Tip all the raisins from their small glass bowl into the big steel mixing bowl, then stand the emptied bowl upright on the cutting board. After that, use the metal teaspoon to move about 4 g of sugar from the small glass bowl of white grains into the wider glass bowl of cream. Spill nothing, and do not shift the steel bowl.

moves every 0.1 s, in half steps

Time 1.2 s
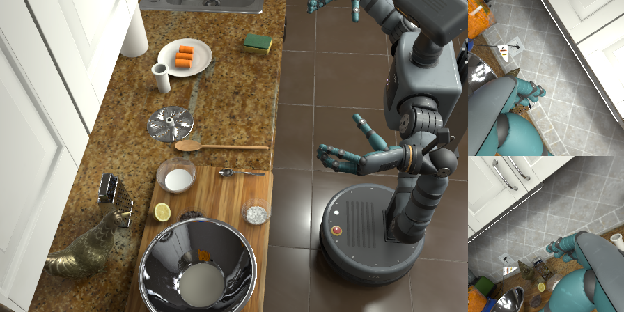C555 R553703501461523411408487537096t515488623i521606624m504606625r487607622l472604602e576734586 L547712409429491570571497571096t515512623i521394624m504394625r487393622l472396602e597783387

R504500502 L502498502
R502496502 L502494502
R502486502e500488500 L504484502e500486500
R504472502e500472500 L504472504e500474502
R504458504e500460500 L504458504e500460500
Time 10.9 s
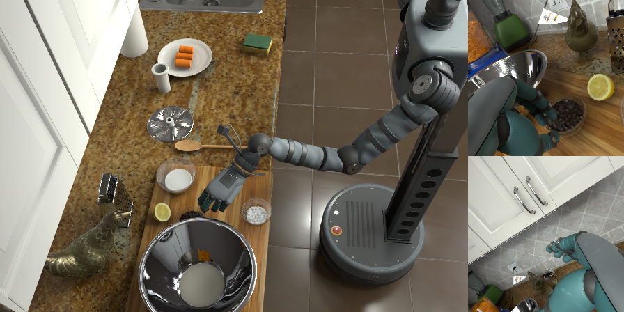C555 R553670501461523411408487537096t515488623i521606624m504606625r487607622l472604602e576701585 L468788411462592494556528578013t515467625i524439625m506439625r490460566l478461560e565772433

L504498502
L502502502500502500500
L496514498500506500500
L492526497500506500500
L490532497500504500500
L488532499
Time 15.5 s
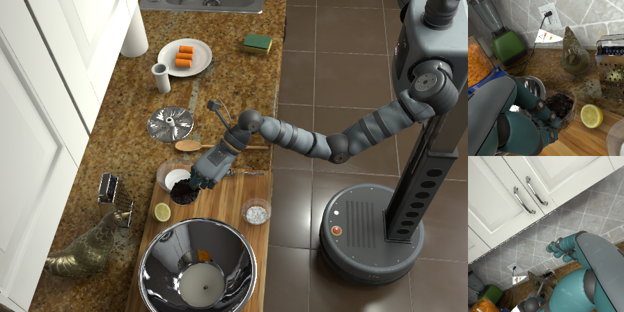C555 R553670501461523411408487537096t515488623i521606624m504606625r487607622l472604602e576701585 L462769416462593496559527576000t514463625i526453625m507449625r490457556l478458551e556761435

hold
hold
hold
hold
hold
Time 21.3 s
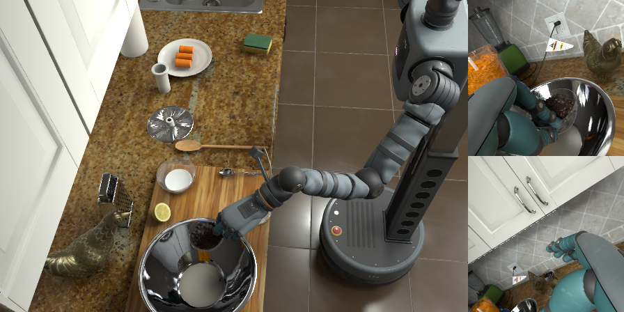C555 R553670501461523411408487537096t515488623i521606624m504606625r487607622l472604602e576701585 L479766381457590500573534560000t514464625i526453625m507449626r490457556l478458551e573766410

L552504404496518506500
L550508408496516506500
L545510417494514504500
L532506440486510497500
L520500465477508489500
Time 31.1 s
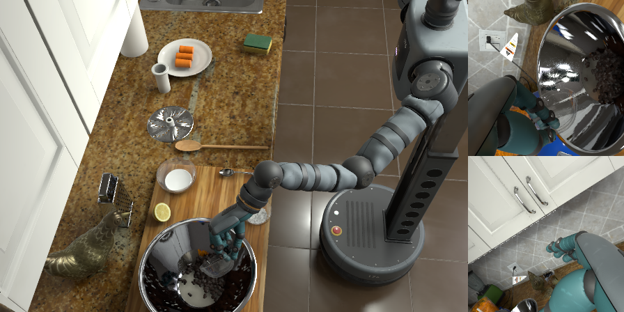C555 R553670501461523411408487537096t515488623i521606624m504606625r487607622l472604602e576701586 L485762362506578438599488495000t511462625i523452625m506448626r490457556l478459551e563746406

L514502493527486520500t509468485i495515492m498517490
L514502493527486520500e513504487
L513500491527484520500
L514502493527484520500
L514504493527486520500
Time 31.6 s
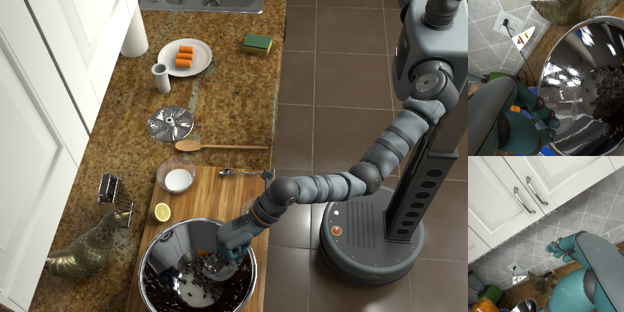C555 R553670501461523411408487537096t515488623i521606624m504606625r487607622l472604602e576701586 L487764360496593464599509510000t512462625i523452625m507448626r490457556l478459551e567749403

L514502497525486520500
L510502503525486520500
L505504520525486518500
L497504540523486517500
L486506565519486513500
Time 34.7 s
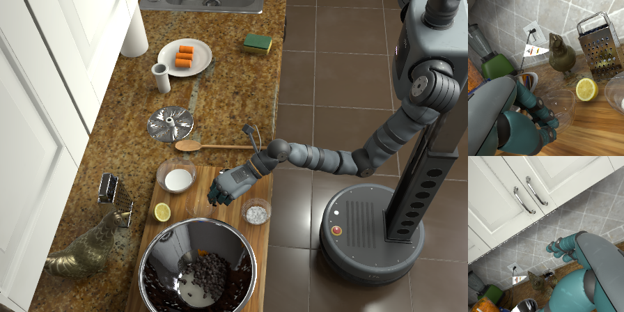C555 R553670501461523411408487537096t515488623i521606624m504606625r487607622l472604602e576701585 L472789414452587489571545554000t512462625i522451625m507449626r490457556l478459551e576780436

L504560500
L504542502
L502526500e504500494
L502520500e501498486
L504516500e501498488
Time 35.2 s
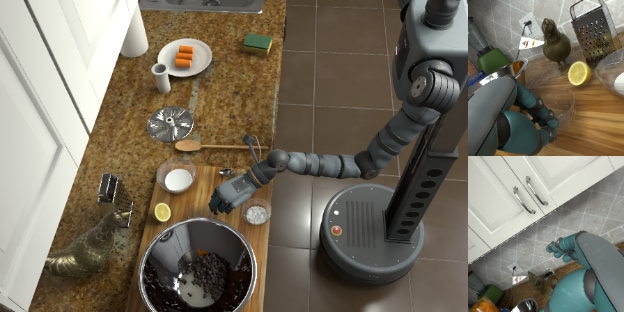C555 R553670501461523411408487537096t515488623i521606624m504606625r487607622l472604602e576701585 L472799414452587489571545555000t512462625i522451625m507449626r490457556l478459551e579782435

hold
hold
hold
hold
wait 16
L502500500t504483494i498509496m498509495
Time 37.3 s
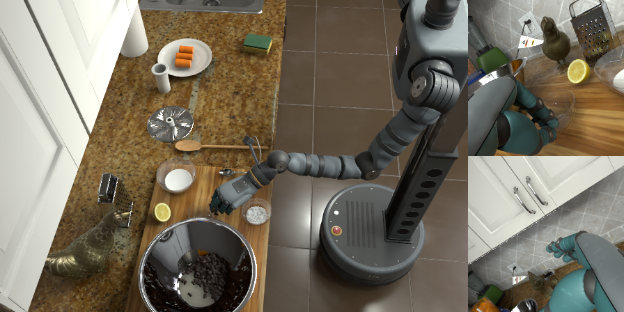C555 R553670501461523411408487537096t515488623i521606624m504606625r487607622l472604602e576701585 L472800414452587489571545555000t512462625i522451625m507449626r490457556l478459551e579782434

Lt499500500i500501500m500501500
Lt500501500i500499500m500499500
Lt501501500i500498500m501498500
Lt501501499i500497500m500497499
Lt501501499i500495500
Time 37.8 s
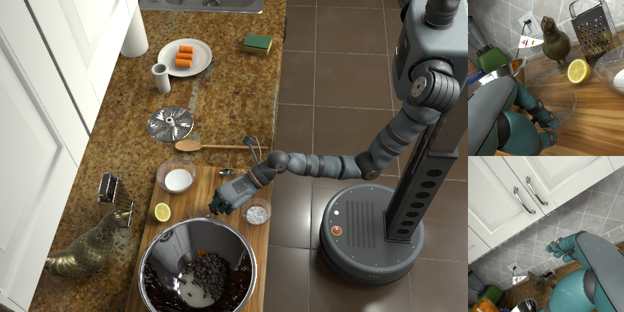C555 R553670501461523411408487537096t515488623i521606624m504606625r487607622l472604602e576701585 L472800414452587489571545555002t511466625i522452625m507447626r490457556l478459551e579782434

Lt502506499i501487500m500490499r500501502l500501501
Lt503507500i501483499m500491500r500503504l501502505
Lt503504500i501487499m499494500r500502506
Lt502499500i501495500r500501504
Lt501497500l500500502
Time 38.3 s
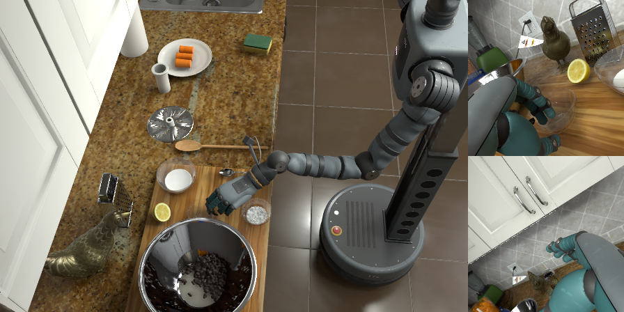C555 R553670501461523411408487537096t515488623i521606624m504606625r487607622l472604602e576701585 L472800414452587489571545555019t515471624i523436625m506437626r490459562l479461556e579782434

Lr500500502l500500502
Li500501500
Lt500499500r500500502l500500502
Lr500500502
L502490502500504498500r500500502l500500502
L502478502498512498500
L504470496496518498500
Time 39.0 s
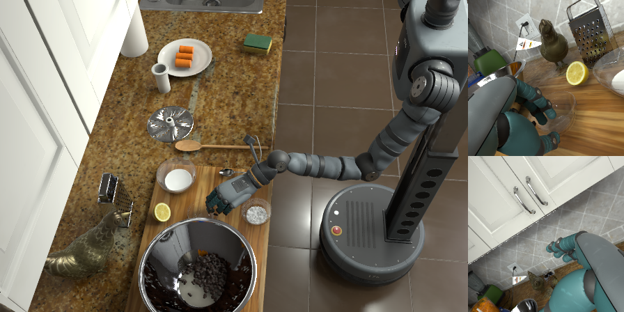C555 R553670501461523411408487537096t515488623i521606624m504606625r487607622l472604602e576701585 L472798414453588490573545551016t515469624i523438625m506437626r490460566l478461560e579782432

L507474486494522496500
L507484484496520498500
L507498487498512500500
L505508492500506500500
L504512498
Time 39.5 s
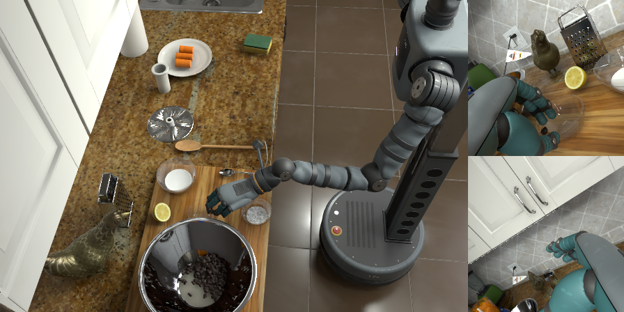C555 R553670501461523411408487537096t515488623i521606624m504606625r487607622l472604602e576701585 L473795411453588494580545539016t515469624i523438625m506437626r490459566l478461560e581779423

L502512502
L502514502
L500512504500494500500
L501508510502482502500
L499504516504476504500
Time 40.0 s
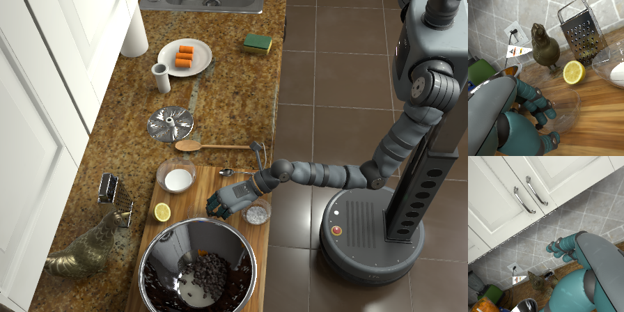C555 R553670501461523411408487537096t515488623i521606624m504606625r487607622l472604602e576701585 L473799412453588492578545544016t515468624i523438625m506437626r490459566l478461560e581781428

L499504518506478504500
L499502512504484502500
hold
L502498500
hold
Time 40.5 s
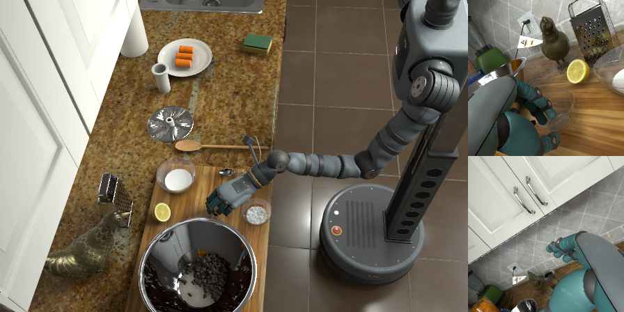C555 R553670501461523411408487537096t515488623i521606624m504606625r487607622l472604602e576701585 L472800414453588489571545554016t515468624i523438625m506437626r490459566l478461560e579782435

hold
L504484500498508500500
L508472499496516498500
L516472495496520496500
L523482490496520496500
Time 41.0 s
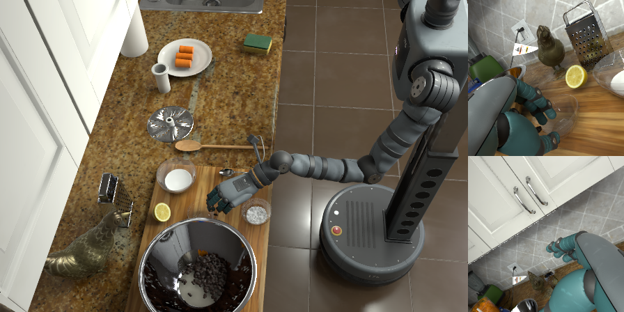C555 R553670501461523411408487537096t515488623i521606624m504606625r487607622l472604602e576701585 L474795414453588492577545546016t515468624i523438625m506437626r490459566l478461560e581781430

L525492484496514498500
L523500484498510500500
L513506487
L505510490
L498508496
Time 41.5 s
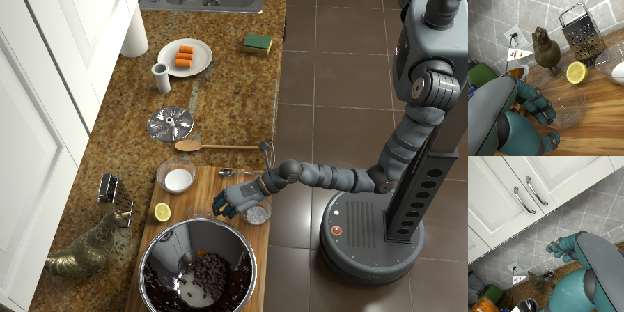C555 R553670501461523411408487537096t515488623i521606624m504606625r487607622l472604602e576701585 L478796410453588494580545539016t515468624i523438625m506437626r490459566l478461560e586781423

L492504503
L490500507
L490500507
L490502505
L492504503
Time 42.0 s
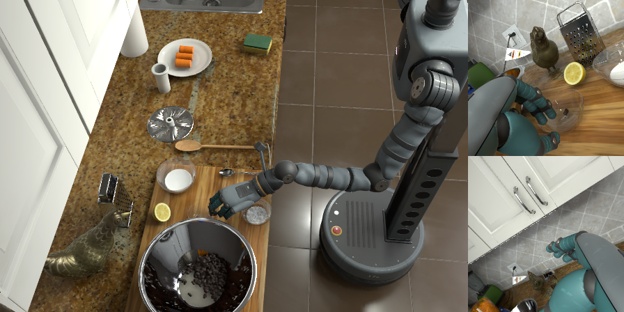C555 R553670501461523411408487537096t515488623i521606624m504606625r487607622l472604602e576701585 L475797411453588494580545539016t515468624i523438625m506437625r490459566l478461560e583781424

L496508502
L498510502
L498512502
L498508504500498500500
L499504508502488502500
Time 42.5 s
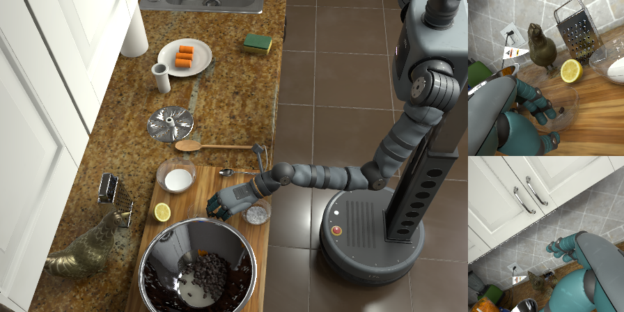C555 R553670501461523411408487537096t515488623i521606624m504606625r487607622l472604602e576701585 L473800411453588494580545539016t515468624i523438625m506437625r490459566l478461560e582781426

L499498514504478504500
L499496516506476504500
L501494514504480502500
L503496508502488502500
hold
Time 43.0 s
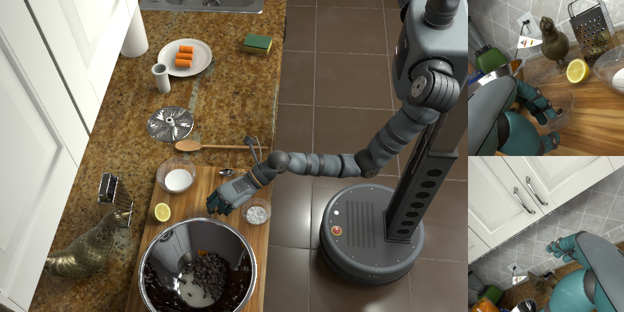C555 R553670501461523411408487537096t515488623i521606624m504606625r487607622l472604602e576701585 L473800414453587489571545554016t515468624i523438625m506437625r490459566l478461560e579782437

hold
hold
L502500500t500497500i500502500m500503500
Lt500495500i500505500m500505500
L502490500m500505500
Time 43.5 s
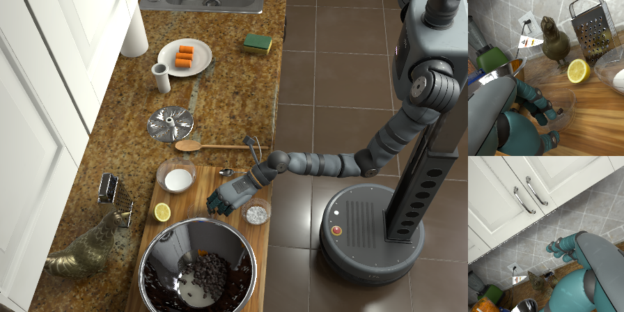C555 R553670501461523411408487537096t515488623i521606624m504606625r487607622l472604602e576701585 L472800414452587489571545555012t515466624i523439625m506440626r490459566l478461560e579782437

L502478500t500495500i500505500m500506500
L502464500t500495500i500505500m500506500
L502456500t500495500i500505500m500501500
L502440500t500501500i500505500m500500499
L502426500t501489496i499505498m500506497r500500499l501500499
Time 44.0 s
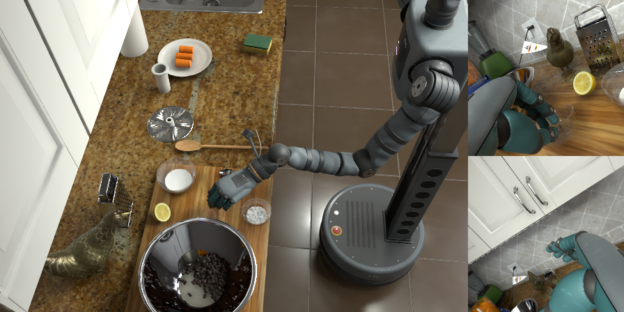C555 R553670501461523411408487537096t515488623i521606624m504606625r487607622l472604602e576701585 L472792414452587489571545555001t515461625i524446626m506445626r490459566l478461560e577781436

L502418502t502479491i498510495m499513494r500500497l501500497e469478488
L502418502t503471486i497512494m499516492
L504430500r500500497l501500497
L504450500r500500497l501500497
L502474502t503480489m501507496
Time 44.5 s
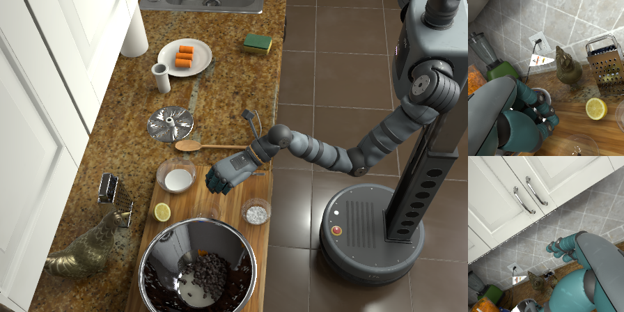C555 R553670501461523411408487537096t515488623i521606624m504606625r487607622l472604602e576701585 L472770414452587489571545554000t515451621i524448625m504455621r490460562l479461556e570776434

Lt503484492i497511495m501504498r500500497l500500498
Lt501492496i498507497m501501500r500500497l500500498
Lt499501500i499502499m501497502l500500498
L504502500t499505501i499500500m501495503
L508520499504500496500t498507501i500498500m500493503r500500501l500500501
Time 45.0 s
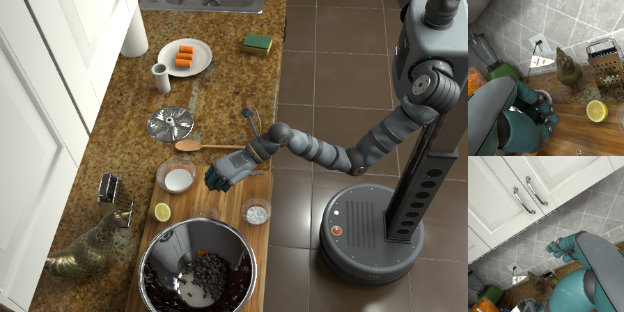C555 R553670501461523411408487537096t515488623i521606624m504606625r487607622l472604602e576701585 L472769414452587489571545554000t516453621i524447625m505454622r491460558l479461553e570775434

L514540499510500493500t498511502i501495501m500488503r499500503l500500503
L518554497514502493500t498515502i501492501m500487503r500500504
L520560497515502491500i500494500m500489502r499499505l500500505
L520562497515502491500r500499504l500500504
L516562499513502491500t500502501m501498500r500499503
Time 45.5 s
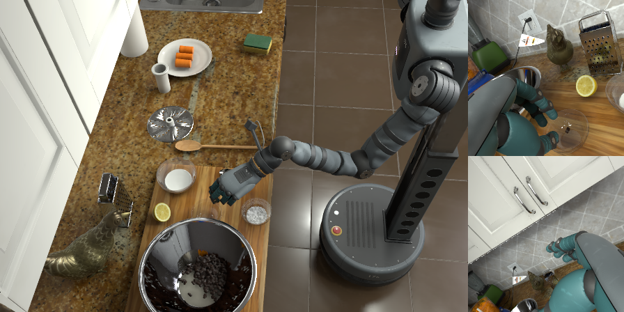C555 R553670501461523411408487537096t515488623i521606624m504606625r487607622l472604602e576701585 L476783414459591499574534558013t514468623i525439626m505440626r490460563l479461557e575779433

L508556501510500493500t500500501i499500500r500500502
L498548502
L492538503502500500500r500501501
L490530503t501499500
L492522503
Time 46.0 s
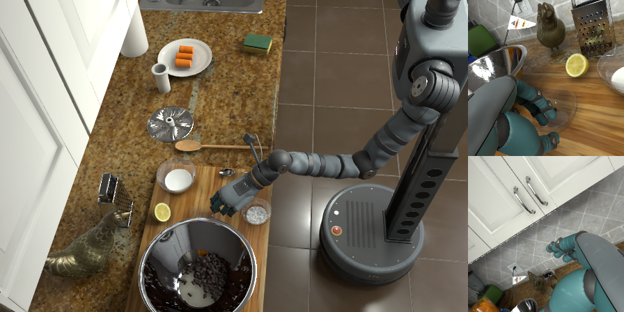C555 R553670501461523411408487537096t515488623i521606624m504606625r487607622l472604602e576701585 L476797414462592506576527560014t514468624i524439626m506439626r490460566l478461559e577780434

L494516502
L498510500
L502502500
hold
hold
Lt500497500i500504500m500503500
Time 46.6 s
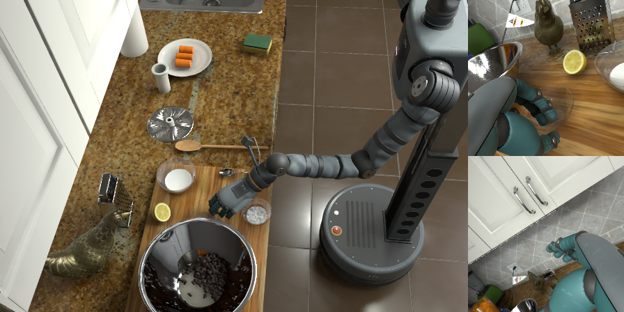C555 R553670501461523411408487537096t515488623i521606624m504606625r487607622l472604602e576701585 L475800414462592505575528560014t515468624i524439626m506439626r490460566l478461559e576780435

Lt500495500i500506500m500506500
Li500506500
Lt500495500i500506500m500506500
Lt500495500i500506500m500501500
Lt500495498i499503498m500504498
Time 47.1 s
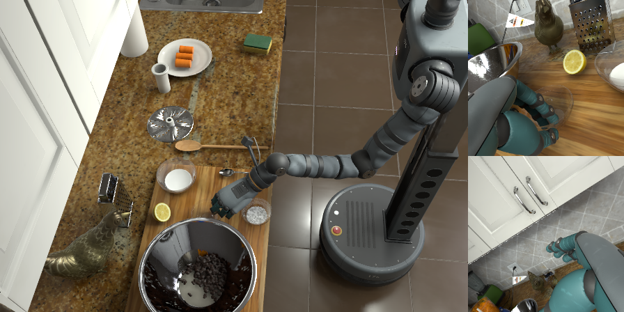C555 R553670501461523411408487537096t515488623i521606624m504606625r487607622l472604602e576701585 L475800414462592505575528560003t515463625i524447626m506445626r490460566l478461559e576780435

Lt502484493i498507496m499509495r500500497l500500498
Lt503475489i497511494m499513493l501500497
L502496502t502481492i498508496m499510495r500500497
L502488502i498508497m499510495r500500497l501499497
L502478502r500500497
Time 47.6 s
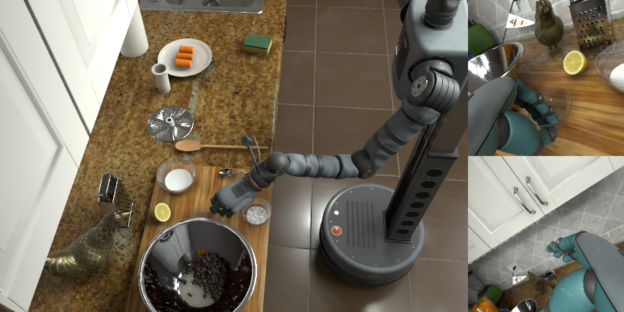C555 R553670501461523411408487537096t515488623i521606624m504606625r487607622l472604602e576701585 L475799414462592505575528560000t515461624i524448625m507446625r490460563l479461557e576780435

L502464500r500500497l500500498
L502452500i498510496r500500497l500500498
L502438500
L502426500t502484494m499510495r500499497l500499498
L502416500t502482493i497512495m499511494l500499498
